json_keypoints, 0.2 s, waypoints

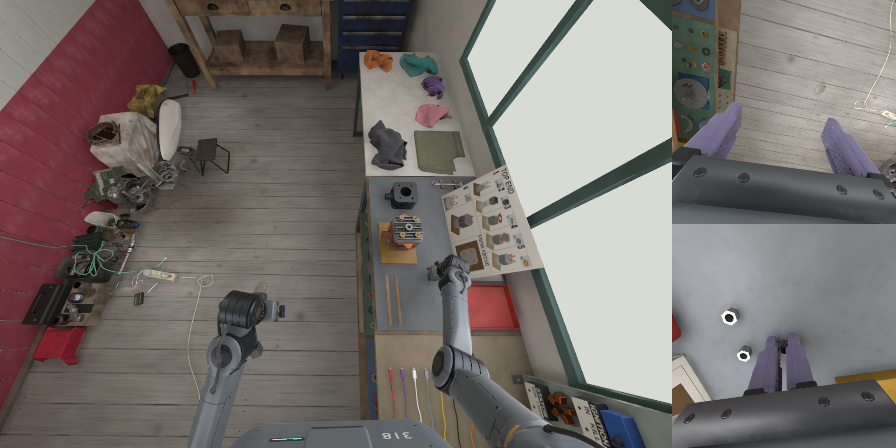R 386 -424 25, 0 0 -100, 3 100 0, 12. L 251 200 288, 0 0 -100, 0 100 0, 94. Base. Head -2 66. Camera 219 -2 1008, 40 -1 -92, -3 -100 0
{"right": {"points": [386.3, -423.4, 145.0, 385.6, -439.9, 25.0, 386.7, -407.8, 24.9]}, "left": {"points": [250.6, 200.2, 408.3, 250.6, 257.2, 288.3, 250.6, 143.2, 288.3]}, "base": [0.0, 0.0, 0.000], "head": [-0.027, 1.156]}

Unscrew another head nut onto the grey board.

{"right": {"points": [386.4, -422.6, 145.0, 385.4, -445.9, 25.0, 386.9, -399.9, 24.9]}, "left": {"points": [250.6, 200.3, 408.4, 250.6, 257.3, 288.4, 250.6, 143.3, 288.4]}, "base": [0.2, 0.1, 0.000]}
